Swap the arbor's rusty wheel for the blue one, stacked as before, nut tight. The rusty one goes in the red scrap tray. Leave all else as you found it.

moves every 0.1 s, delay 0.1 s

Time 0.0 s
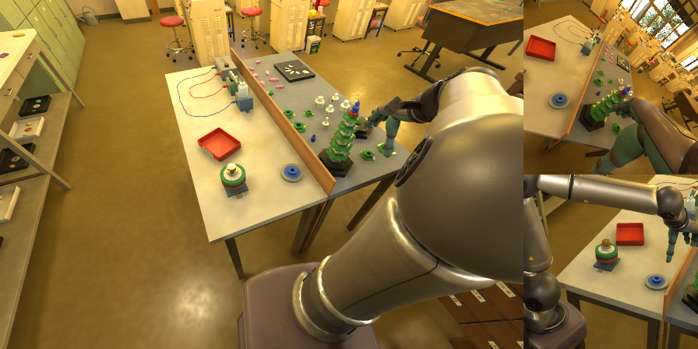C552 R582601360500600500487500599096t515488623i521606624m504606625r487607622l472604602e537528266

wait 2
Ri501500500r500489501l500498501
Ri502500500m501500500r500458494l502476507
Ri502500500m502500500r502437467l506446496
Rm502500500r503450448l507439468
R500500499r502477457l505462455
Rl501489465
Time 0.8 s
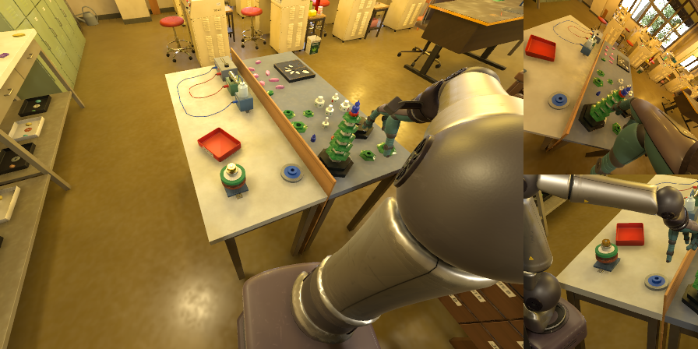C552 R582601360500600500487500599096t515488623i523605624m506606625r489543590l477549597e537528266

Rl500500486
Rt500501500i501499500m500499500r500501495l500501494
R496500500500501500500t500512501i500485501m500488500
R489502501500502500500i500485501
R477505503500504500500t500514501i500487500m500488500
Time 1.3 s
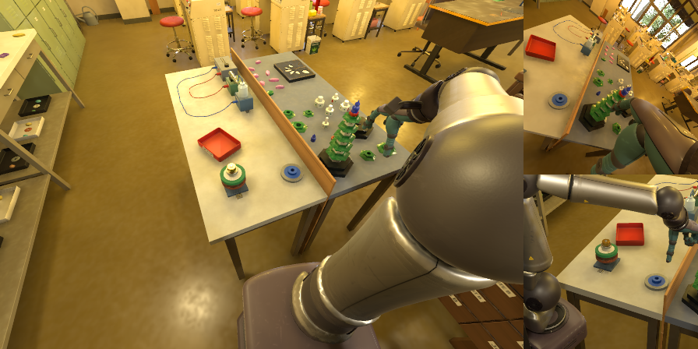C552 R582601360500600500487500599096t515489623i524604625m506605625r490540568l478539561e537528266

R463509505500507500500t500512500i500489500m500488500
R450512507500510500500t500513500i500488500m500488500
R440514509500513500500t500511500i500495500m500488500
R435515509500515500500t500505500i500496500m500495500
R433515510501517500500t500503500m500496500
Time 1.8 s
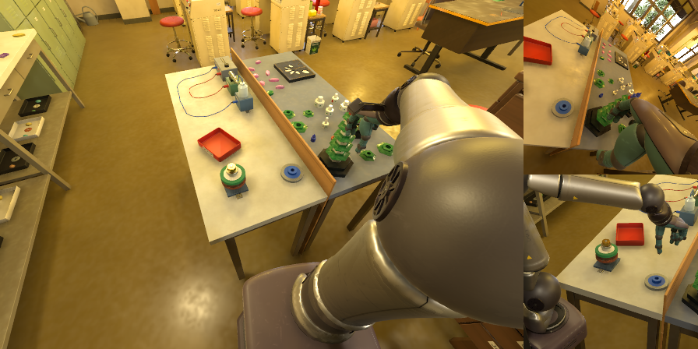C552 R566605363500600499499501600055t515512624i523580625m506583625r490540566l478539560e531529260

R434515510501517500500t500504500i500496500m500497500r500500499l501500499
R436515509501517500500t501519497i499489499m500490498r500500497l501500497
R439515509500517500500t500507499i500496499m500496499r500500499l500500499
R441516509500517501500t500495500i501503500m500502500r500500501l500500501
R442516509500517501500
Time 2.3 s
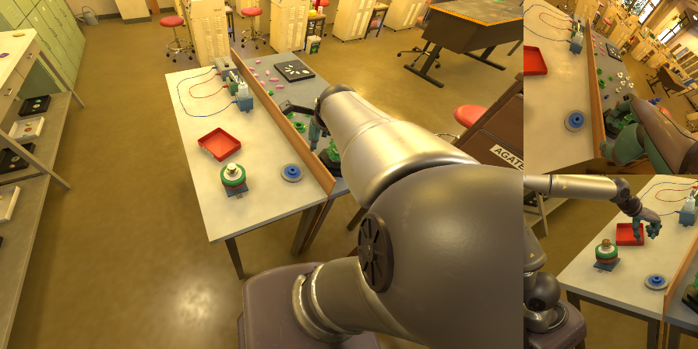C552 R538612367501600499523500597031t516526623i523572625m506573624r490540564l479539558e528529257

R443515509501517501500e541500544
R443515509501518500500i500501500e547505560
R442515511502518500500e540512576
R438518511502518500500e521519586
R436522511501518500500e499525587
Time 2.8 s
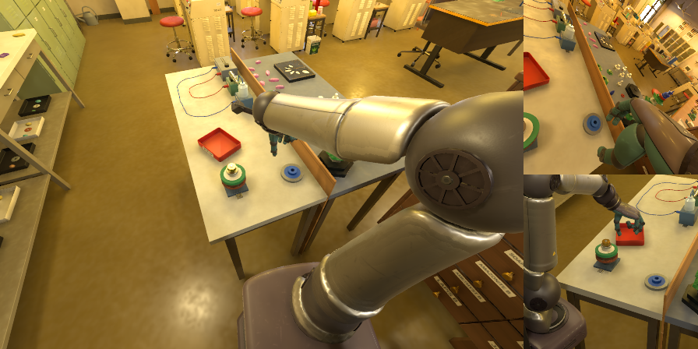C552 R512619371500600499547501588048t515515624i524578625m506578625r490540566l479539560e544530277

R436525510501518500500e480530582
R437529509500517500500e467533574
R439532508500515500500e458536565
R447536506500513500500e457535553
R458538504501510500500e461533541
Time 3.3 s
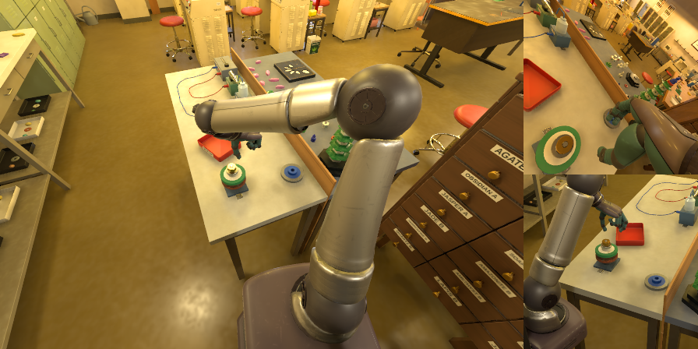C552 R485631375500600500568500573048t515515624i524578625m506578625r490540566l479539560e537542311

R474535502e473526528
R487528501
R497517500
hold
R501502499
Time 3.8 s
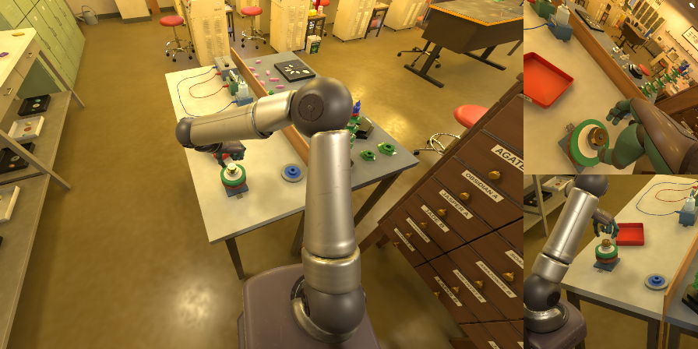C552 R473644377501600500574499567048t515515624i524578625m506578625r490540566l479539560e526553323

hold
hold
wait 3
R502498498
hold
hold
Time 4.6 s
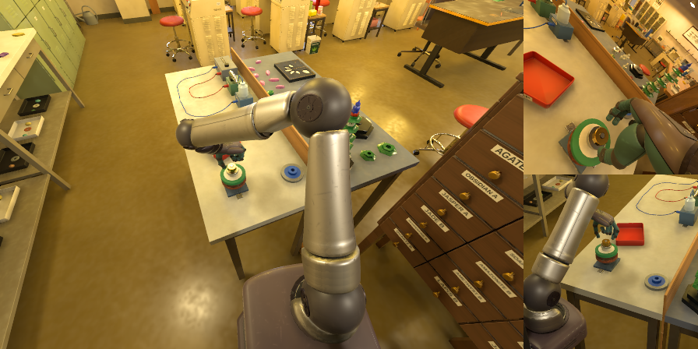C552 R473645377500600500574500567048t515515624i524578625m506578625r490540566l479539560e526553324

hold
R501502500t500503500i500497500m500497500
R501506500t500508500i499496500r500500499l500500499
R501513499t500503500i500498500r501500500l501500500
R501517499t501512498i499494499m500495499r500500499l500500499
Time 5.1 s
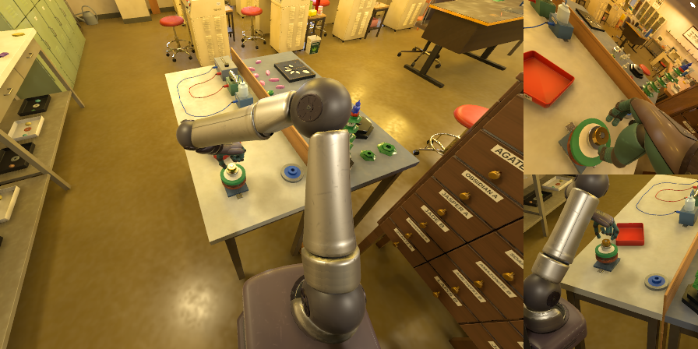C552 R473646377500600500574500567041t515519624i523575625m506576625r490540566l478539559e526553324

R501516499t500498500i500501500m501500500r500500501l501500500
R501512499i500501500m500501500
Rl500500501
R501503499
hold
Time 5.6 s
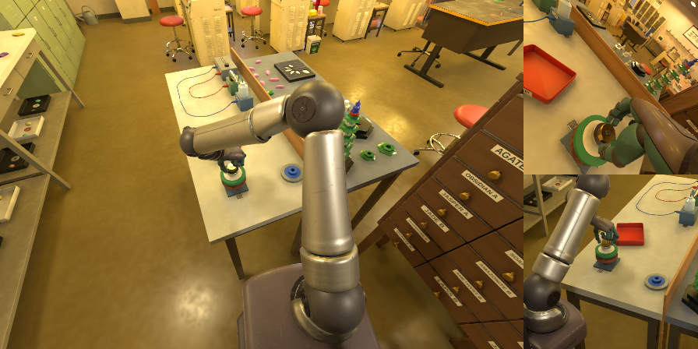C552 R473652377500600500574500567041t515519624i523575625m506575625r490540567l479539560e524555326

Rt500505500i500496500m500496500
Rr500500499
Rt500505500i500496500m500496500
Rt500504500i500496500m500496500
Ri500496500m500496500
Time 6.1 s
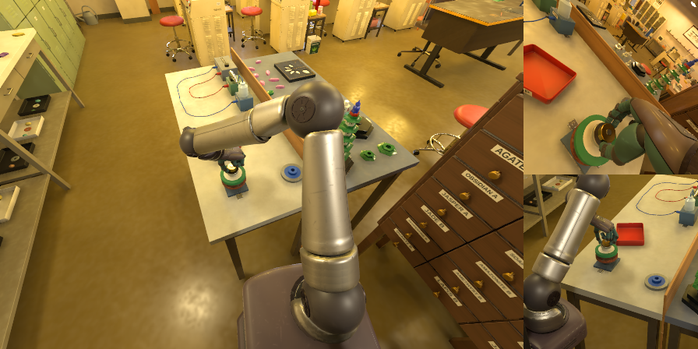C552 R473652377500600500574500567033t515523624i523571625m506571625r490540566l479539560e524555326

Rt500498500i500496500m500496500
Ri500501500m500496500
Rt500508498i500498499m500498499l500500499
R501499499t501521495i499491498m500493497r500500498l501500497
Rt502525493i499488497m500490496r500500497
Rr500500497l501501497
Rm500489496r500500497l501500497
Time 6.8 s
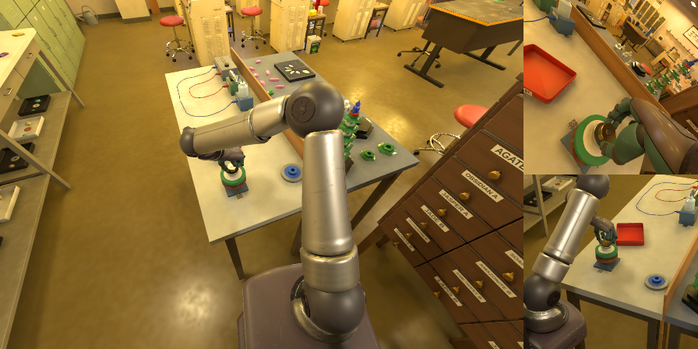C552 R473652377500600500574500567027t515525624i524568625m506567625r490540564l479539558e524555326

Rr500500497l500500498
Ri498489497r500500497l500500498
Rr500500497l500500498
hold
R501499499500498500500t502523493r500501498l500501498
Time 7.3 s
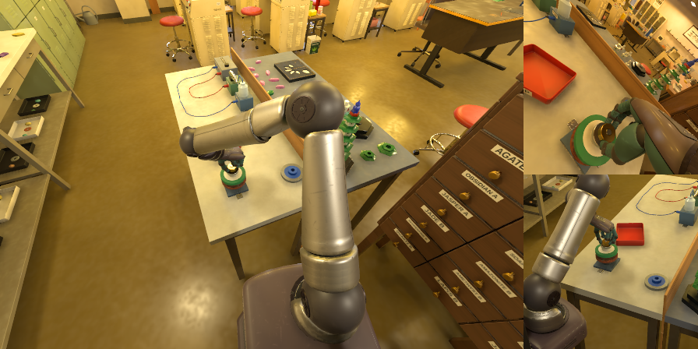C552 R473652377500600500574500567027t515525624i524568625m506567625r490540559l479539554e524555326

R501499499500489500500
R501499499500478500500e516493495
R501499500500469500500t501525492i498488497r499501499l500501499
R501499500500465500500t499528490i498486496m500489495
R500499500500464500500t497531488i499484495m500488495l500501499
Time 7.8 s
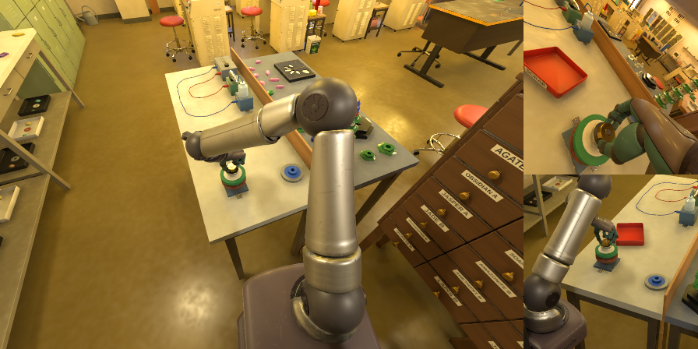C552 R473652377501600500555500584027t520525624i523568625m506565624r490541557l478541552e528553324

R499499500500464501500t497533488i499483495r500501499e527490491
R498498500500464501500m500490496
R498498500500466501500t497532488r500501499
R497498499501475501500
hold
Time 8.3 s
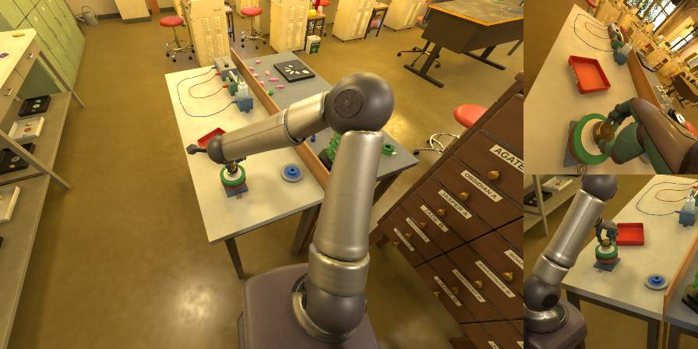C552 R474653377501600500507500600025t518526624i523569625m505563624r490542556l478542551e539549320

hold
hold
R499499499
Rt504523492i498487496m500490496r500501500
Rt501508498i499496499m500497499r500501500
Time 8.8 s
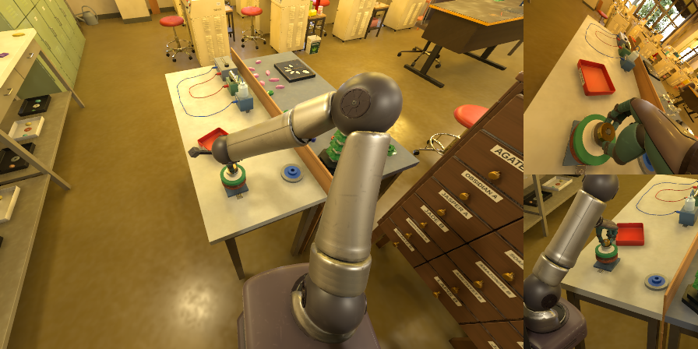C552 R473652377500600501500499600025t511527624i524568625m506565624r490542556l478542551e541548319

R499499500t500499500i500501500m500501500r500499500
Rt500497500i500503500m500503500r500499500
Rt500496500i500505500m500505500
Rt503490500i500510500m500511500r500499504l500498504
Rt504490500i500506500m501510500l500499503
Rt503495500m501506500r500499507l501498506
hold
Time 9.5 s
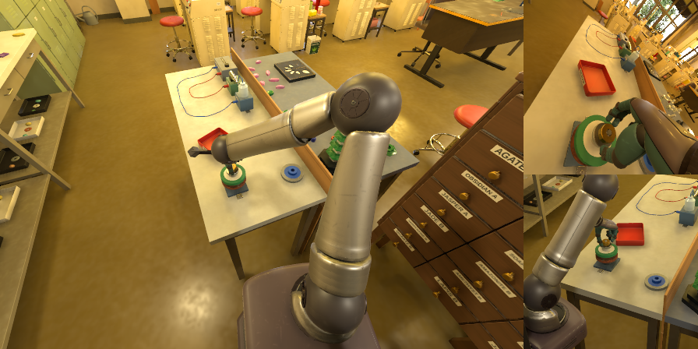C552 R473652377500600501500499600045t513517624i524578625m506576625r490541559l478540554e541549319

R501499501r500500504l501499504
R501499502r500500502
R500499504t501501501m500499501r500500502l500500502
R501499506
R508499511e507505505
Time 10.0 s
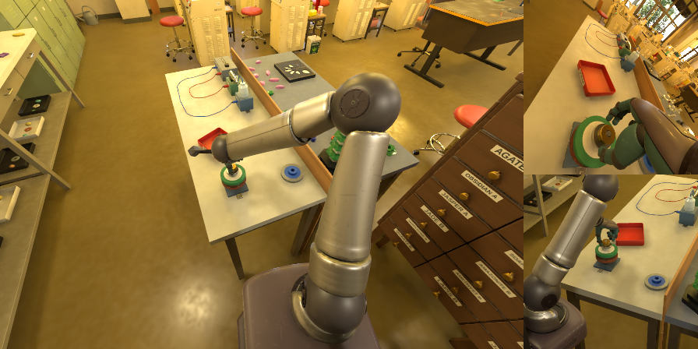C552 R473652378500600500500500600047t515516624i524578625m506578625r490540565l479539559e541549320

R515499517
R516499524
R509499529t499506499
R496499526t500511499
R484499518t504512499
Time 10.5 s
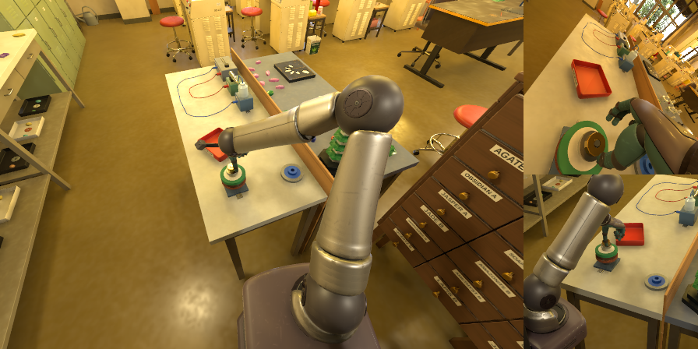C552 R477652386500600500500500600054t511508624i524578625m506577626r490541566l479539560e544551322

R476498501t506509500
R475498487t507505500
R481499474t507500501e489497498
R491499469t507493501e495493493
R506500471t503487502e503491489
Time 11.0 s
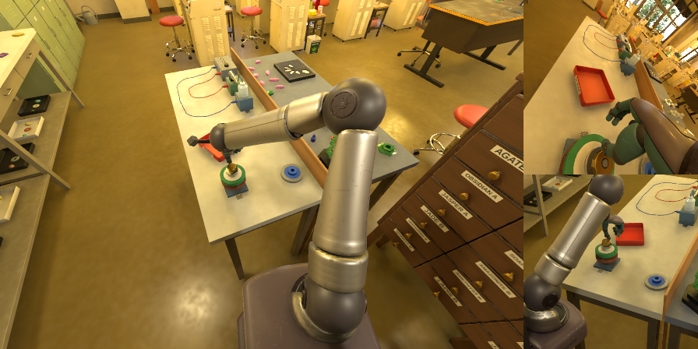C552 R469652387500600500500500600032t516530622i524578625m506577626r490541566l479539560e540553324

R518501480t498484502
R525500497t496487501
R525499511t494492501
R518499523t494497500
R509499528t494503500
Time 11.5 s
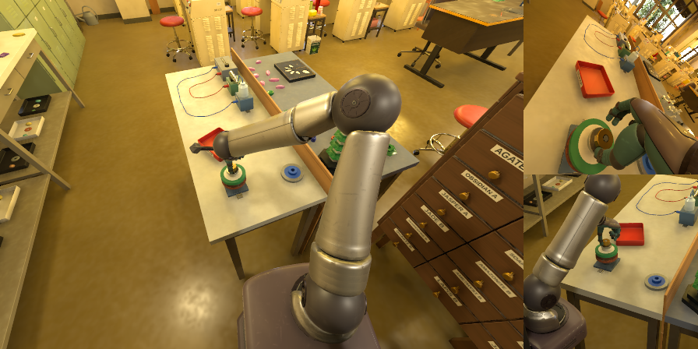C552 R475652381500600500500500600054t519509625i524578625m506577626r490541566l479539560e543550321

R495499525t497509500
R484498517500500500500t501513500
R476498502t505513500e488509511
R475498487t509510500
R480499474t510504501
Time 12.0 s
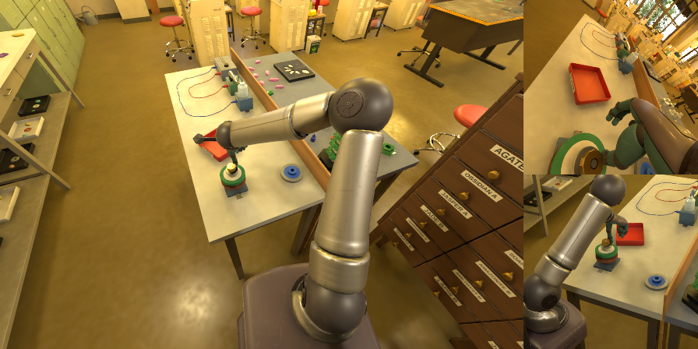C552 R474652390500600500500500600048t507514624i524578625m506577626r490541566l479539560e542553324

R490500467t510495502
R503501470t507487503
R516501478t501480503
R525500496t496481502
R526499511t494487500e516500497
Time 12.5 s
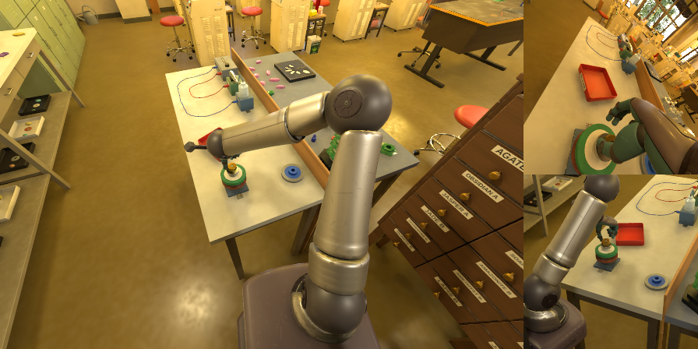C552 R470651380500600500500500600041t523522624i524578625m506577626r490541566l479539560e541550321

R519500523t494494499e512507506
R508500528t494501499e507511512
R495499525t496508500e497512514
R484498517t500512500e491511514
R476498501t504513501e486507509
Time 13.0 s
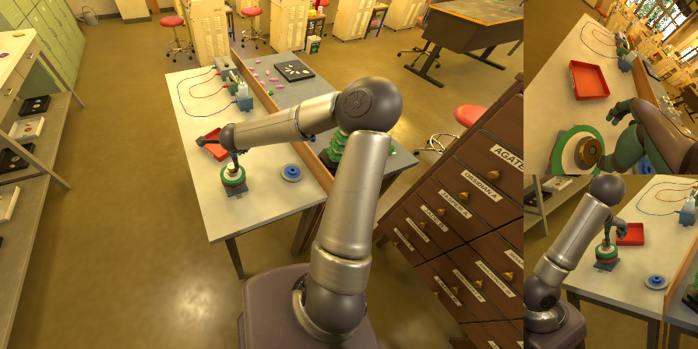C552 R477652388500600500500500600058t510504624i524578625m506577626r490541566l479539560e544552323

R473498486t508511501
R479499474t512506501
R488500467t513497501
R503501469t510487502
R515501478t503480503
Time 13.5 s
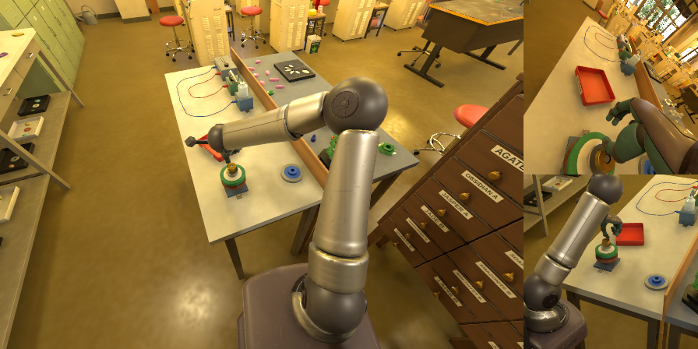C552 R469651384500600500500500600028t518534621i524578625m506577626r490541566l479539560e540552323

R524500495t497480502
R525499511t494487501e515500498
R518499523t493494500e513507506
R508499528t493501500
R495499525t495508500
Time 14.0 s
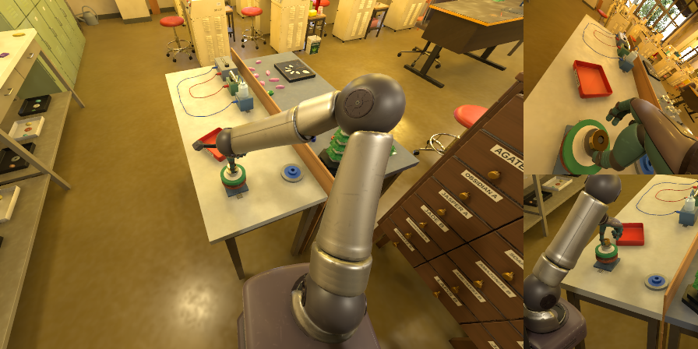C552 R476651383500600500500500600059t519504624i524578625m506577626r490541566l479539560e544550321

R484498517t499513501
R476499501t504515501
R473498487t508513501
R479499474t512507500
R488500468t514498501e494492493
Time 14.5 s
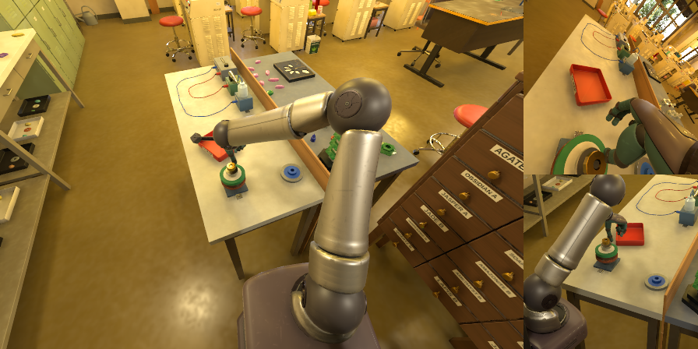C552 R472651389501600500500500600040t505523623i524578625m506577626r490541566l479539560e541553324

R502500469t511488502e502490489
R515500477t504480504e509491489
R524501494t497480503
R525500510t494486501
R518500523t493493500
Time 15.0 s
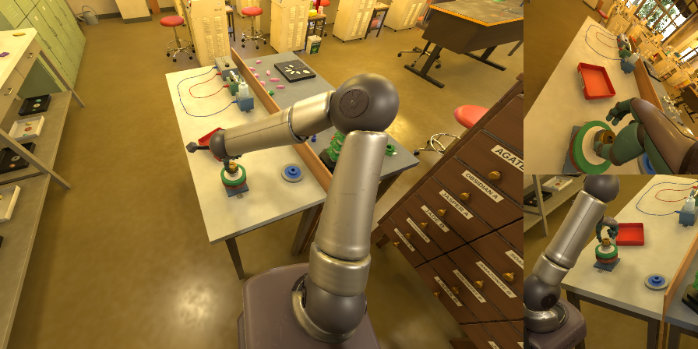C552 R473651380500600500500500600047t524516625i524578625m506577626r490541566l479539560e542549320

R508499529t493500499
R495499525t493508500
R484498518t498514500
R476498501t504515500
R473498487t508513500e486503504
